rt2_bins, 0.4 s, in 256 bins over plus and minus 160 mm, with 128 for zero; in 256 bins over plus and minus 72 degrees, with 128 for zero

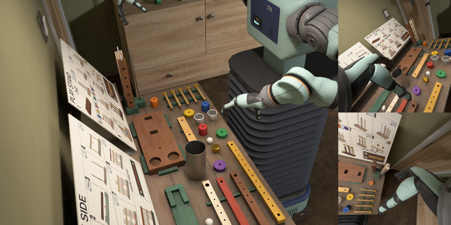R 508 -219 397, -39 34 -86, 74 -44 -51, 81, tips 13 -10 103, 18 89 104, 3 90 105. L 328 312 261, 2 -30 -95, -88 45 -16, 81, tips 13 10 103, 18 -89 104, 3 -90 105. Base. Camera 691 941 882, -18 -75 -64, -95 30 -9

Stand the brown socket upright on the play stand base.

0 158 174 95 95 121 74 0 128 128 128 128 128 128 128 128 128 128 129 128 128 128 128 0 128 128 128 128 128 128 128 128 128 128 128 128
